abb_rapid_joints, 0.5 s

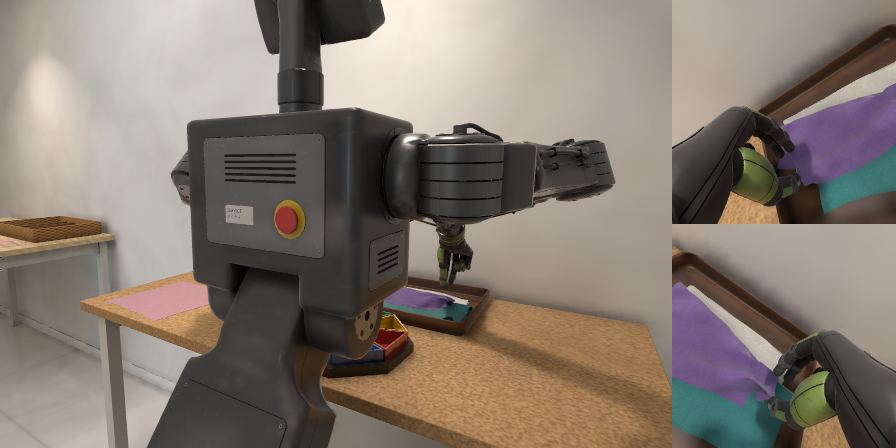R joints 93 25 -110 93 -128 57 -95, 571 -61 91, 0 7 -100, 100 1 0, 24, tips 15 27 124, 24 67 125, 6 67 125, -10 41 66, -21 39 60. L joints 47 33 -49 100 31 -77 49, 564 139 86, 4 -11 -99, -100 1 -4, 25, tips 15 -27 124, 24 -66 125, 6 -67 125, -10 -41 66, -21 -39 60. Torso joints 415. Base. Camera -444 -347 386, 84 52 -14, 52 -85 1
T_ROB_R: MoveAbsJ [92.8,25.3,-110.1,92.7,-127.5,57.5,-94.7], vmax, fine, tool0;
T_ROB_R: g_MoveTo 24.1;
T_ROB_R: Set_thumb [15.0,27.5,124.2];
T_ROB_R: Set_index [23.7,66.5,125.5];
T_ROB_R: Set_middle [6.2,66.6,125.1];
T_ROB_R: Set_ring [-9.6,40.5,65.7];
T_ROB_R: Set_little [-21.5,38.8,59.5];
T_ROB_L: MoveAbsJ [47.2,32.6,-48.6,100.2,30.7,-76.9,49.4], vmax, fine, tool0;
T_ROB_L: g_MoveTo 24.6;
T_ROB_L: Set_thumb [15.0,-27.0,124.3];
T_ROB_L: Set_index [23.7,-66.4,125.1];
T_ROB_L: Set_middle [6.4,-66.7,125.1];
T_ROB_L: Set_ring [-9.9,-40.5,65.8];
T_ROB_L: Set_little [-21.2,-39.3,59.6];
Set_torso [414.7];
Set_base [0.0,0.0,0.0];

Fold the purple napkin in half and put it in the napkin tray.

T_ROB_R: MoveAbsJ [92.8,27.8,-110.8,98.1,-132.3,59.0,-90.6], vmax, fine, tool0;
T_ROB_R: g_MoveTo 23.9;
T_ROB_R: Set_thumb [14.9,27.6,124.2];
T_ROB_R: Set_index [23.6,66.9,125.6];
T_ROB_R: Set_middle [6.1,67.1,125.2];
T_ROB_R: Set_ring [-9.6,40.6,65.9];
T_ROB_R: Set_little [-21.3,38.8,59.6];
T_ROB_L: MoveAbsJ [44.8,34.2,-48.5,105.9,29.3,-78.8,52.0], vmax, fine, tool0;
T_ROB_L: g_MoveTo 24.7;
T_ROB_L: Set_thumb [15.0,-26.9,124.0];
T_ROB_L: Set_index [23.7,-67.1,125.0];
T_ROB_L: Set_middle [6.5,-66.7,125.0];
T_ROB_L: Set_ring [-9.9,-40.5,65.9];
T_ROB_L: Set_little [-20.9,-39.4,59.7];
Set_base [0.1,-0.1,0.0];
